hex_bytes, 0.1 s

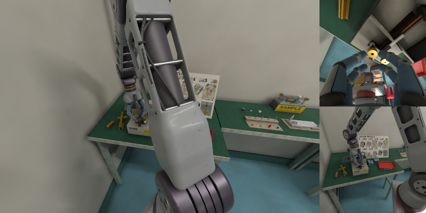R -127 455 523, 16 96 -24, 84 0 55, 27, tips 19 -21 147, 18 21 147, -18 22 146, -18 -21 146. Base. Head -50 37. Camera 1388, 0 60 80, 100 0 0

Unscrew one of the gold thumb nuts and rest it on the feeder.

80A7E481587B7FF9AEC97800800800800800800800800800800800800800800800800800
